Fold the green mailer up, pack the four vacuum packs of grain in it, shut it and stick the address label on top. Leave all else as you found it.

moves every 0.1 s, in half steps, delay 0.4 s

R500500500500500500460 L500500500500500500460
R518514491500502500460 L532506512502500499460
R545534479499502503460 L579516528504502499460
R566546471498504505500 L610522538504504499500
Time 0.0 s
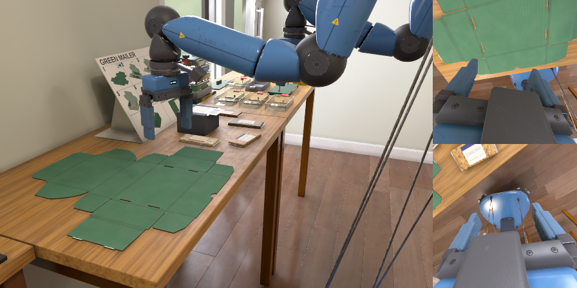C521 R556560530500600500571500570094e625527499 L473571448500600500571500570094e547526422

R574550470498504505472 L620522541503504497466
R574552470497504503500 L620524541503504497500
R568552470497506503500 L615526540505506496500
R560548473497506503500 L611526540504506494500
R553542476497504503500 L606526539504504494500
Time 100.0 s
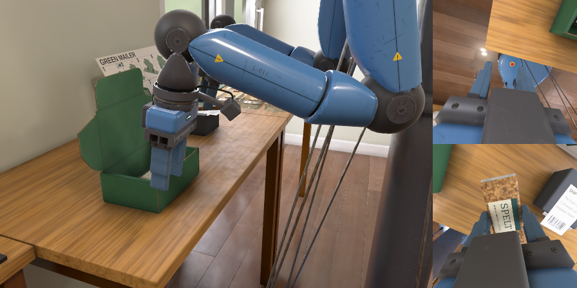C521 R489577521476597499469493595057e572540486 L479571388486599504530501595045e564536384

R452520383497454497500
R452522383497454497500
R451522386497454497500
R453520392497454497500
R460516410497460497500
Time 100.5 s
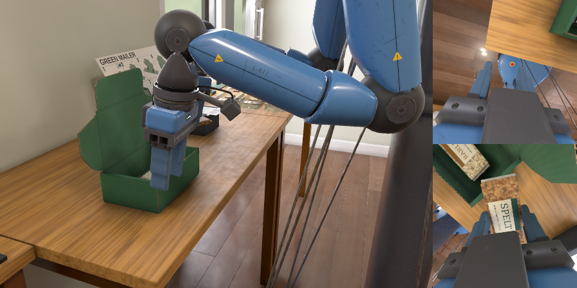C521 R478580489481598490434495575057e566539488 L479571388486599504530501595045e564536384

R469512435497470499500
R484506463
R496502489500496500500
hold
hold
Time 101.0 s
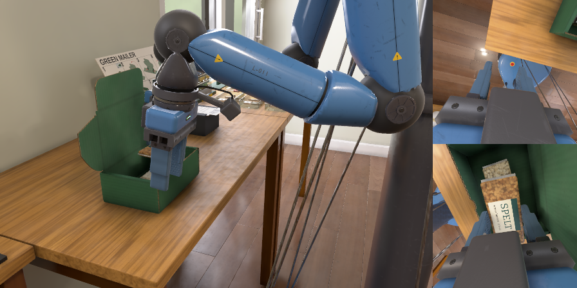C521 R465586460491598482409499542057e549537484 L479571388486599504530500595045e564536384

R500534500
R500566500
R500556500
R498528501
R500512500
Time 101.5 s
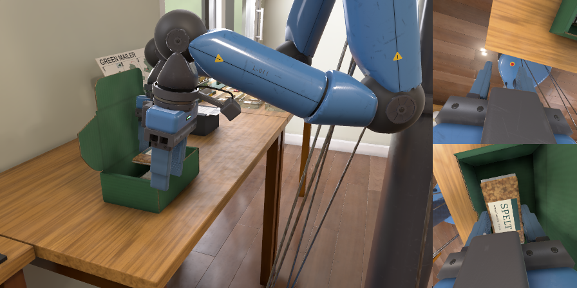C521 R463587455492598481407500536057e546536482 L479571388486599504530500595045e564536384

R502508499500500500515
hold
R500500500
hold
hold
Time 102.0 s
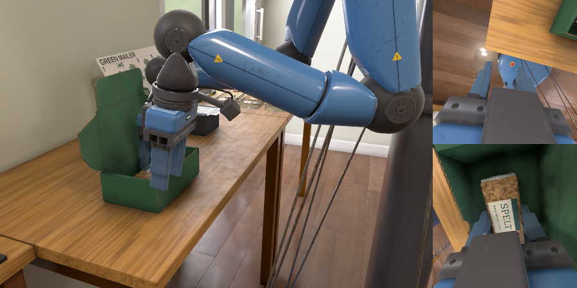C521 R463598455492598481407500536057e546536482 L479571388486599504530500595045e564536384

hold
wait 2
R500462500 L496498501
R506426504500500500473 L492498501
R541422519498498501500 L494500500
R582434536 L498500501
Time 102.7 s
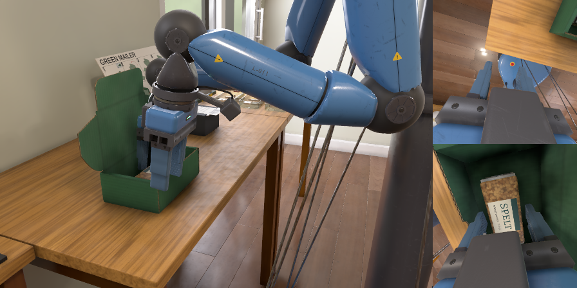C521 R463599455493598481407500536072e546536482 L479571388486599504530500595045e564536384

R604444544
R611452546500498500500
R613462545499496498500
R613470545499496498500
R616478547
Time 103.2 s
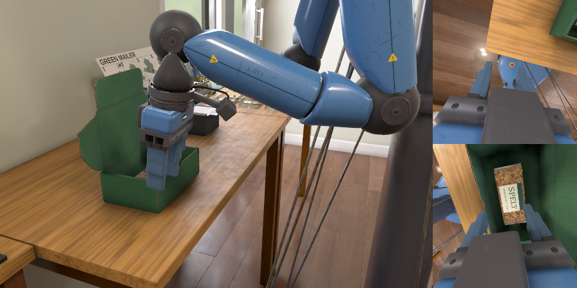C521 R472583459492598480407499535061e555538484 L477571388486599504530500595045e562536384

R617484546501496497500
R619486545
R612488542501496497500
R571492525501496497500
R524498508
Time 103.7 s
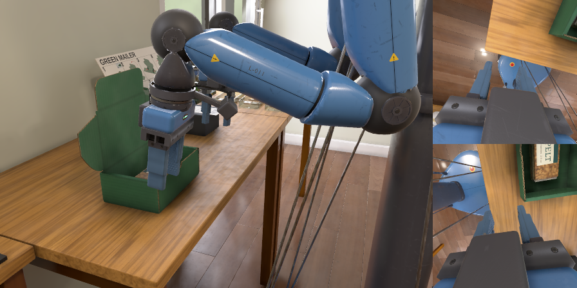C521 R502573472492598479406499533045e584539488 L478571388486599504530500595045e562536384

hold
hold
R500500500
hold
L504498500
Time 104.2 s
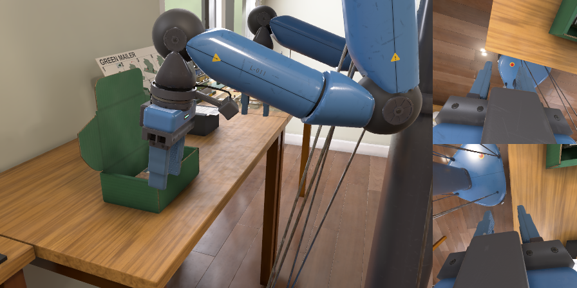C521 R525571481494598480405500531045e605533483 L478571388486599504530500595045e562536384

hold
hold
hold
hold
B497506497
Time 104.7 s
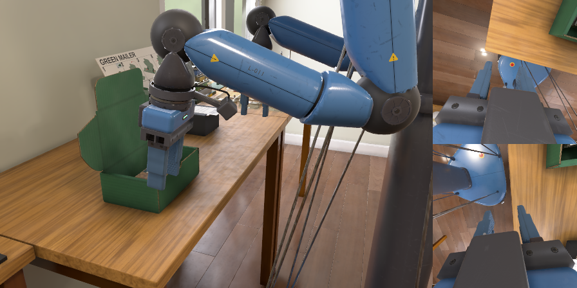C521 R524571481494598480405501530045e605533483 L478571388486599504530500595045e562536384

B493516492
L502500495502500499500 B488525487
B486530485
B487530485
B490524488
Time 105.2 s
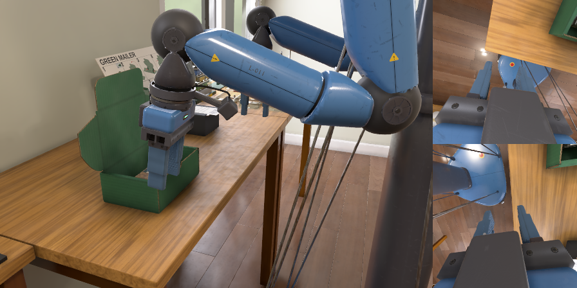C521 R524571480494598480405501531045e605533482 L478571388486599504531501595045e562536383

B494513493
hold
hold
hold
hold
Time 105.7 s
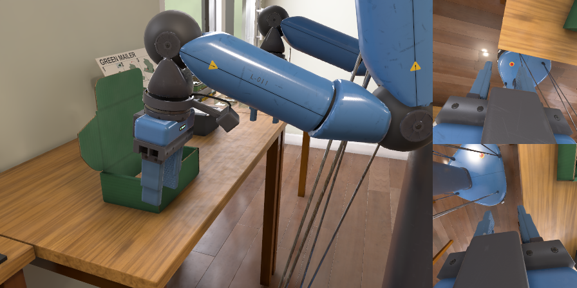C521 R529571465493598481407500536045e609533465 L478571375487599506535499594045e562536368

hold
hold
hold
hold
hold
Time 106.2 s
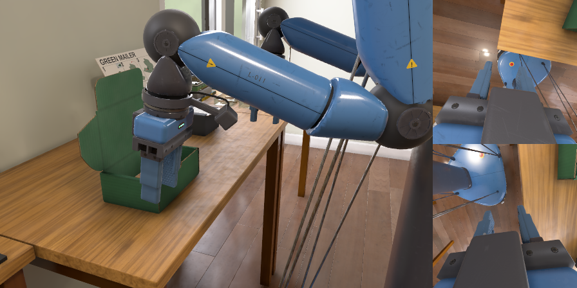C521 R529571467493598480407501536045e610533464 L478571377487599505536500593045e561536367

hold
R459502528504502505500 L463498533505532509500
R419504558508504510500 L424498567511562517500
R402504570508504510500 L409498581511574517500
R399504574508504510500 L409498583506576515500
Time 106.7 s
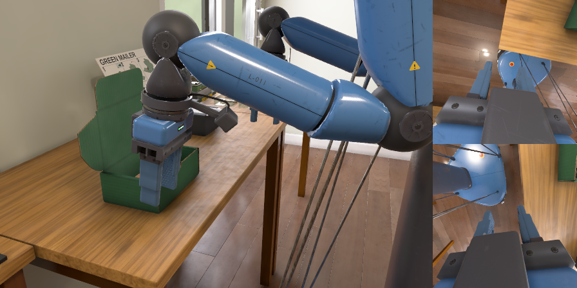C521 R529571466493598480407501536045e610533463 L478571376487599505536500593045e562536367

R402504575508504510500 L411496582500576513500
R405502572507502508500 L415494581500576511500
R408500568 L418490578496578508500
R407498566503502503500 L418490573494578502500
R403496562 L420490570492576496500
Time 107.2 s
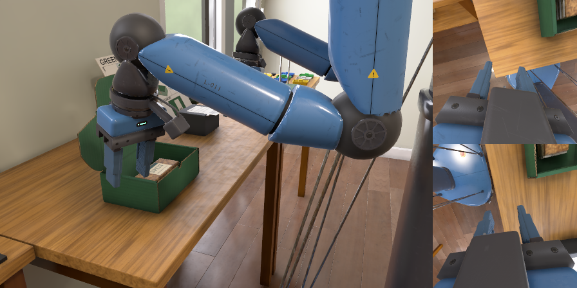C521 R510572480485598486408492538045e591538465 L460571392482596520577502563045e545539367

R399492557499500498500 L426490566491570493500
R402488545493496492500 L445490553491556493500
R409484532491496488500 L462492535493540494500
R431480515491496488500 L481494518499520496500
R454480502491496488500
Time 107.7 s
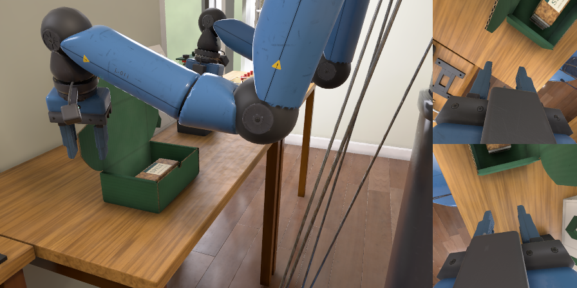C521 R484572498481598489409487539045e564539475 L437569413496597524600505495045e513536376

R478488498 L503498497501500502500
R492494496
hold
hold
hold
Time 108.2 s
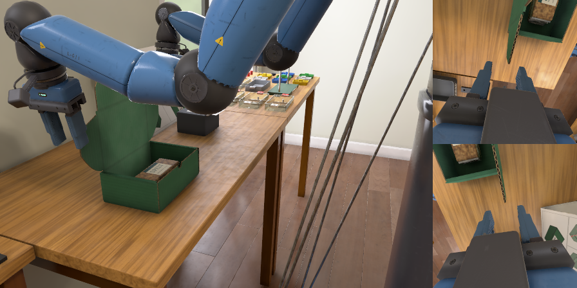C521 R462569506493598481407500536045e538529486 L428568421509598519593499464045e496528384

hold
L499500498
R502498499 L499500498
hold
hold
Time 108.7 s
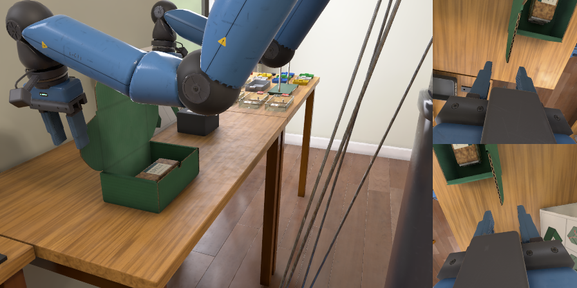C521 R461568506493598481407500536045e536529486 L428568421508598519593500464045e497529383

hold
R492502478498502501500 L508502522500498500500
R483506453 L519504544500496500500
R480506446500502500500 L523506551
R482504451500502500460 L519506546500500500460
